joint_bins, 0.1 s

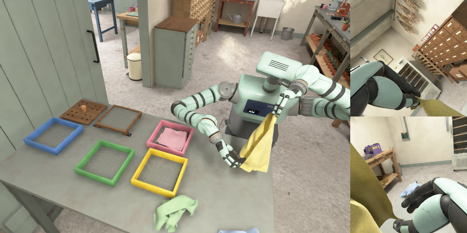R joints 69 65 -31 108 97 -51 84, 607 -98 174, -5 86 -51, 100 6 0, 22, tips 13 22 104, 18 57 105, 4 57 105. L joints 134 53 -60 101 89 -88 87, 557 -26 416, 52 -24 -82, -74 34 -57, 0, tips 12 -35 105, 19 -41 105, 4 -41 105. Torso joints 111. Base. Camera 1230 -201 858, -74 -22 -63, -32 94 4

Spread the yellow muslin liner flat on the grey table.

128 126 127 129 124 128 131 70 128 128 128 128 128 128 128 128 128 128 128 128 128 128 128 128 0 128 128 128 128 128 128 128 128 128 128 128 128 128
